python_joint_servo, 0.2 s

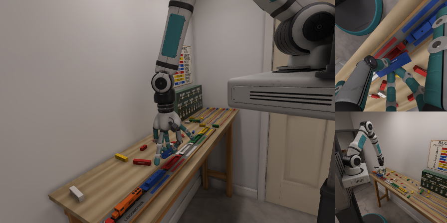R joints -41 37 124 -1 20 30, 371 274 78, 0 -1 -100, 98 21 0, 15, tips 0 -15 147, 108 -36 134, 9 13 146, -9 13 147, -105 -34 135. Torso joints 822. Base. Camera -109 619 370, 78 -57 -24, -60 -79 -9
arm.servo_j([-0.724, 0.640, 2.162, -0.020, 0.344, 0.530])
arm.gripper.move(0.015)
arm.move_thumb(0.000, -0.015, 0.147)
arm.move_index(0.108, -0.036, 0.134)
arm.move_middle(0.009, 0.013, 0.146)
arm.move_ring(-0.009, 0.013, 0.147)
arm.move_little(-0.105, -0.034, 0.135)
torso.move(0.822)
base.move(0.000, 0.000, 0.000)

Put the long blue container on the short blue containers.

arm.servo_j([-0.855, 0.682, 2.078, 0.003, 0.384, 0.550])
arm.gripper.move(0.000)
arm.move_thumb(0.000, -0.013, 0.146)
arm.move_index(0.108, -0.036, 0.133)
arm.move_middle(0.010, 0.012, 0.146)
arm.move_ring(-0.008, 0.010, 0.146)
arm.move_little(-0.106, -0.034, 0.135)
